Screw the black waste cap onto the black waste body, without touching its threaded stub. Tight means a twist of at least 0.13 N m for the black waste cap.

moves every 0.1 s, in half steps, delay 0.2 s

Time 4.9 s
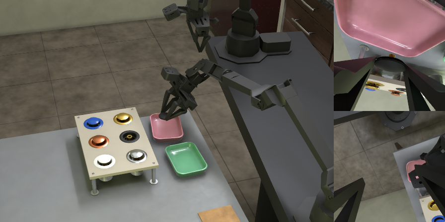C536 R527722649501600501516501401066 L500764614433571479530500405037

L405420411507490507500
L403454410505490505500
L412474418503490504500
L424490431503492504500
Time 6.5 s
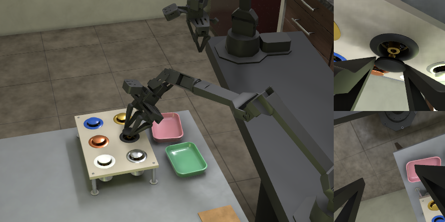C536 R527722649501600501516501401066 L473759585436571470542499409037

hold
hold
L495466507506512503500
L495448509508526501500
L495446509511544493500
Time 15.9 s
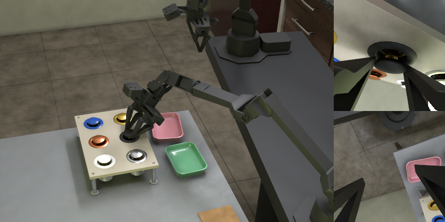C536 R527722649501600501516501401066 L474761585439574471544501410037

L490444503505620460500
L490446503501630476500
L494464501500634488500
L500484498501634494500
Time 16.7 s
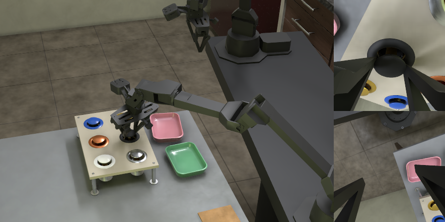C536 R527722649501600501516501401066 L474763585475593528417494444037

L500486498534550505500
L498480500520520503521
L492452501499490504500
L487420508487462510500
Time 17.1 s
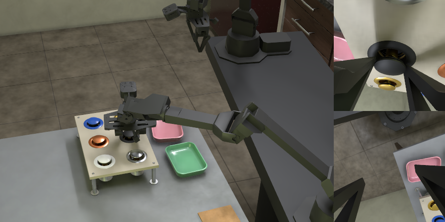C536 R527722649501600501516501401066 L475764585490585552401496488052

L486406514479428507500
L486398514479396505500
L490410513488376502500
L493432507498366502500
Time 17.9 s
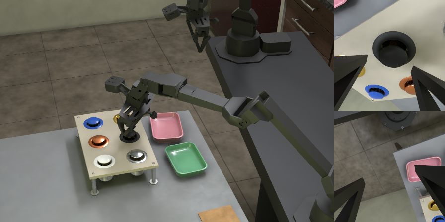C536 R527722649501600501516501401066 L473758586464592513464499407058

L499488504497398554500
L501496506487426555495
L501498504482456546500
L498496500484476532500
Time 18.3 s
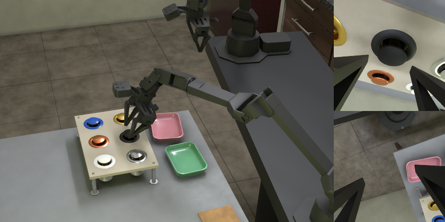C536 R527722649501600501516501401066 L473758585446582483535504406050

L492484497489490521500
L493484495
hold
hold
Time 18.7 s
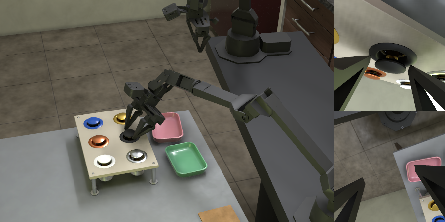C536 R527722649501600501516501401066 L474761586437571468548502412050

L498482502501500504480
L498482502
hold
hold
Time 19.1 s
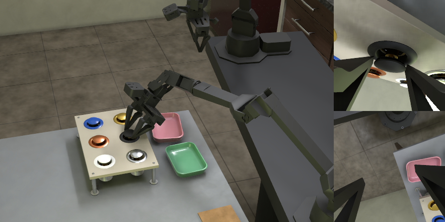C536 R527722649501600501516501401066 L474761585437570467548502412037

L496478501504502501500
L494462503512518485500
L489446505521540466490
L489444505521574450500
L489444505515604450500
L489442505505624462500
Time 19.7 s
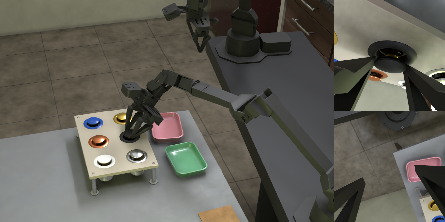C536 R527722649501600501516501401066 L473761585441576474540499408037

L491446505501634478500
L494464503499638490500
L498484500503638496500
L498488500515636506500
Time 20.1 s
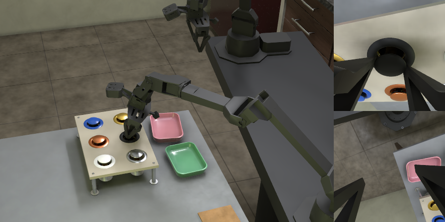C536 R527722649501600501516501401066 L473762585462592506472494404037

L498488500529630512500
L500488500543610512500
L498486498551582511508
L498486498542548506500
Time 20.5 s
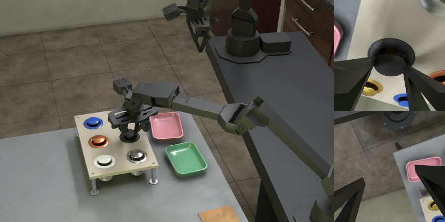C536 R527722649501600501516501401066 L474763586479592534409495458037

L494480497524520503521
L490454501499490506500
L487424508481464509500
L486406516469428506500
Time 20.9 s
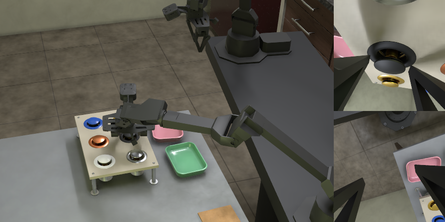C536 R527722649501600501516501401066 L475764585493581558400497493058

L489398519469398504500
L492408517482376502500
L491428509494364503500
L492458499501360504500
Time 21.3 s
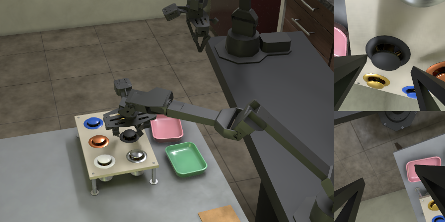C536 R527722649501600501516501401066 L473760585480590539409499458058

L495480491507358509500
L497482494509362525500
L498482498507370541497
L502490502497394554497
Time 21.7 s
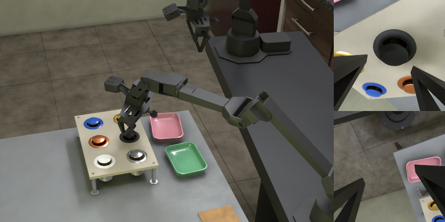C536 R527722649501600501516501401066 L473758586462592511470499404058

L503498506486422557495
L503502504482454546500
L500500500484474532500
L495490495489488521500
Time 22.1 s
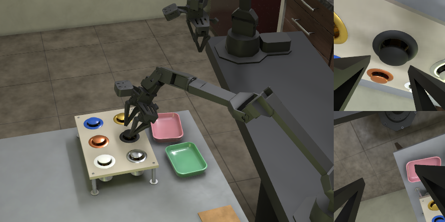C536 R527722649501600501516501401066 L473758586444580480538504407050

hold
hold
hold
L496484499499500504480
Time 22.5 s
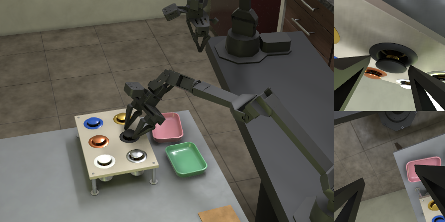C536 R527722649501600501516501401066 L474761586437571468548502412050

hold
hold
hold
L496482503502504500500
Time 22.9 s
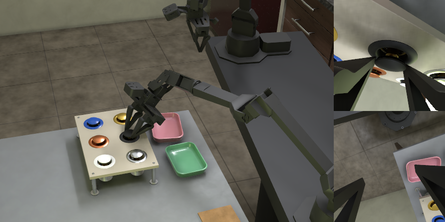C536 R527722649501600501516501401066 L474760585437570467548502412037

L494468503512518483490
L490454503521540466500
L490450503521574450500
L490450503515602450500
L491448505505624462500
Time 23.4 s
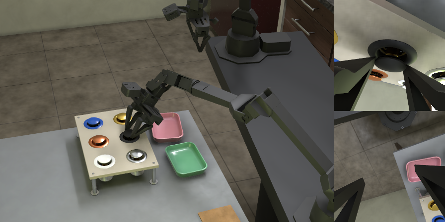C536 R527722649501600501516501401066 L473761585441576474540499408037

L492452503499634478500
L496470501499638490500
L500488498501638496500
L500492498514636504500
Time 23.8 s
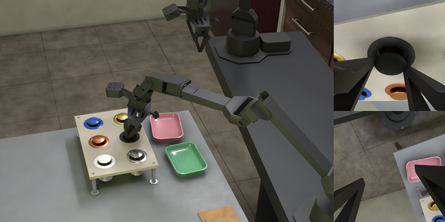C536 R527722649501600501516501401066 L473762585461592506472495404037

L500492498527632510500
L500492498543610512500
L500492498549584509508
L498490498542548506500
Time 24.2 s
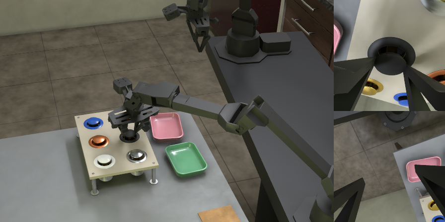C536 R527722649501600501516501401066 L474762586479592534409495458037

L496484497522520503521
L490456499497488506500
L489428507479462507500
L488410513469426506500
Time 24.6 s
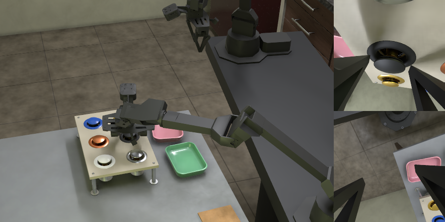C536 R527722649501600501516501401066 L474763585493581558400496493058

L490400517469398504500
L492408517482376502500
L493428509494366501500
L492458499503360504500
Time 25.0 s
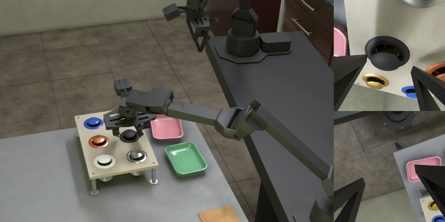C536 R527722649501600501516501401066 L473760585480590539410498457058

L493480491507360511500
L493480493509362525500
L496478497507370541497
L502488502497394552500
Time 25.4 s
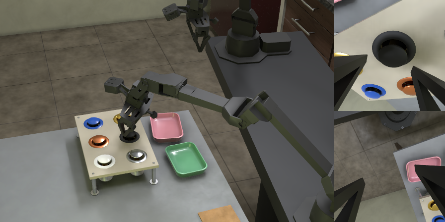C536 R527722649501600501516501401066 L473759586463592511470499404058

L503496506486422557494
L503498506481454548500
L500498502483474534500
L494490497489488521500
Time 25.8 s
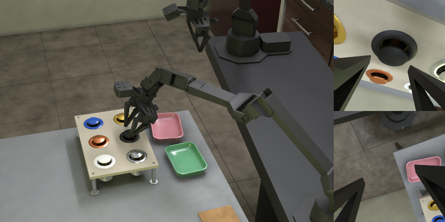C536 R527722649501600501516501401066 L473759585444581480538503408050

hold
L493482495
hold
L494478497501498504480
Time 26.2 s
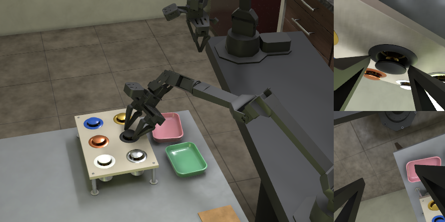C536 R527722649501600501516501401066 L474761586437571467548502412050

hold
L494478499501500504500
hold
L492476499504504503500
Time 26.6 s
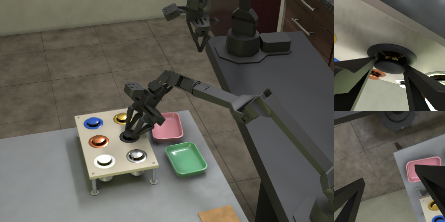C536 R527722649501600501516501401066 L474761585437570467548501412037

L490462499514520486490
L486446498523542467500
L486444498521576450500
L486444500513604451500
L486444500505624464500
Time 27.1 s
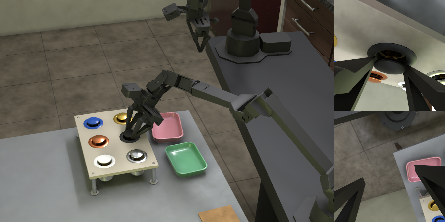C536 R527722649501600501516501401066 L474761585442577474540500408037

L488446502501634480500
L492464501501638490500
L496484499504638499500
L498488500515636506500
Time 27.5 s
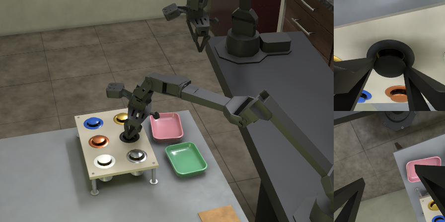C536 R527722649501600501516501401066 L474762585462592506471494405037

L500488500529632512500
L500488500545612514500
L500486500555584511508
L498486500544550506500
